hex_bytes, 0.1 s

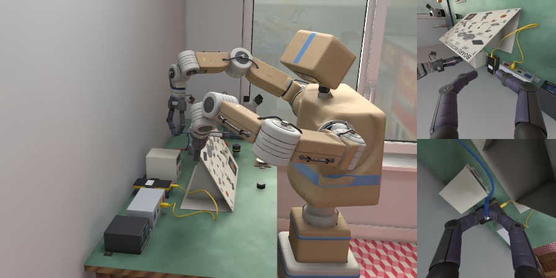R -123 567 1713, -7 100 -4, 68 2 -73, 1, tips 0 -9 145, 0 8 145. L -33 499 1363, -10 64 76, -3 76 -65, 33, tips 0 25 146, 0 -24 146. Base. Camera 785, 0 33 95, 100 -1 0

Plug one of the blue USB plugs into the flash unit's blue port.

7888A17E878F7EB906FFF8008008008008008007EE7E27F77F07A87FEBCA800800800800800800800800800
